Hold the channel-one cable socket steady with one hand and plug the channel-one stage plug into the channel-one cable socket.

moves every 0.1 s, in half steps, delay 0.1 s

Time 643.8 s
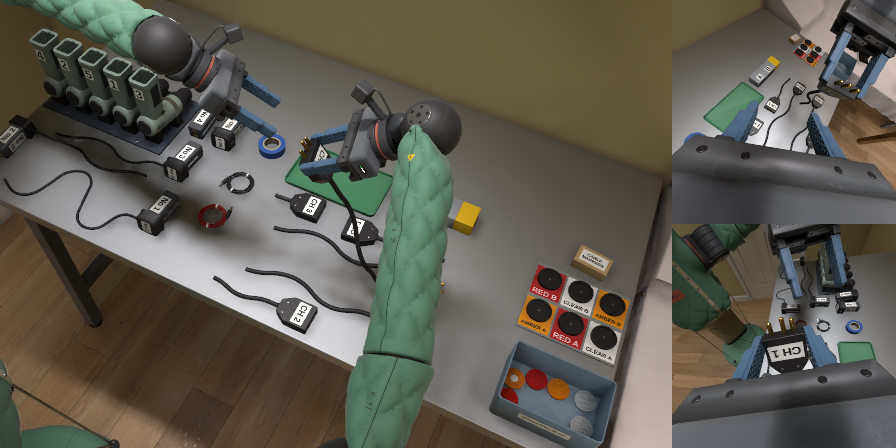C554 R497702428417551523525496597054e509708298 L483705450579560492495492400069e335686522

R507458491513498540500 L511488465503508480500e514510502
R507464491513498540500 L511488465503508478500e514510502
R507470491511498540500 L511486465503510478500
R507476491511500538500 L510486467503510480500
R507482491513500540500 L510488467503510480500
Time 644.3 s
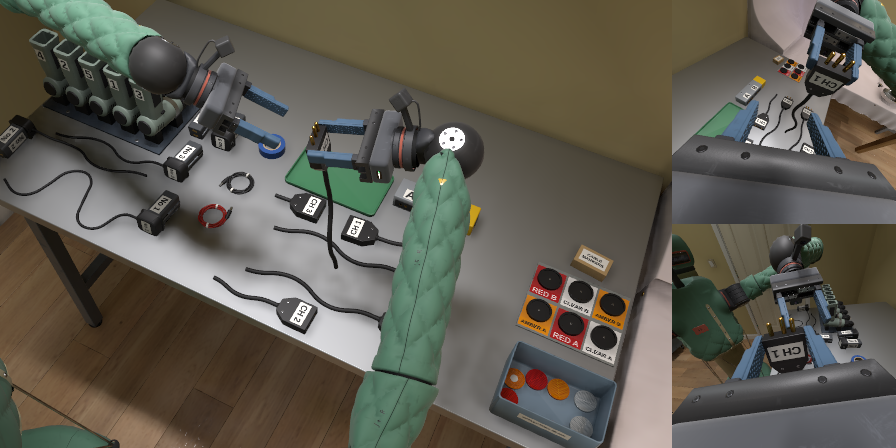C554 R499693427406520526525495597054e510721299 L486702442588547487487496401069e336689523

R507486491513498540500e496564514 L511486465503510480500
R507492491511498540500 L511486465501508478500
R507498491511498540500 L509486465501508478500
R507506491511498540500 L508488467503510480500
R507510491511498538500 L508486467503510480500
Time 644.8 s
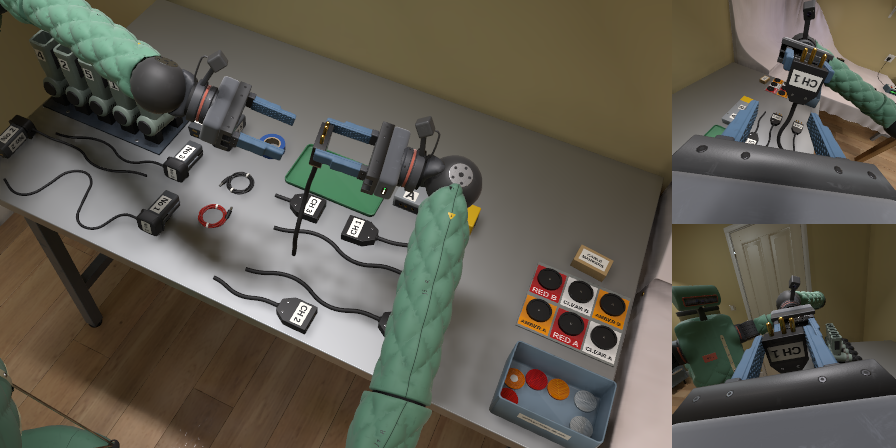C554 R502690425405484525527494596054e509738298 L489700434593530480479501402069e340694524

R505512493510500532500 L508488471502508482500e526520499
R505510493509500525500 L505492476502506486500e522522501
R501504494506500517500 L502492484501504492500e516514500
hold
hold
